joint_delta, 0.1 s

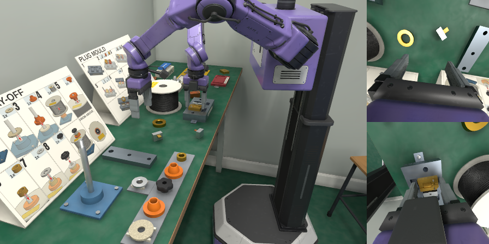R joints 111 10 58 112 -61 -67 35, 360 15 51, 0 0 -100, 97 -23 0, 58. L joints 126 21 33 90 -31 -66 42, 549 176 106, 0 -1 -100, 24 97 -1, 94. Torso joints 729. Base. Camera 340 1093 553, 6 -88 -48, -100 -6 -1

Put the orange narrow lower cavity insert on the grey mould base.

R533549499566500497485514 L501499500501500500501500 B500500500
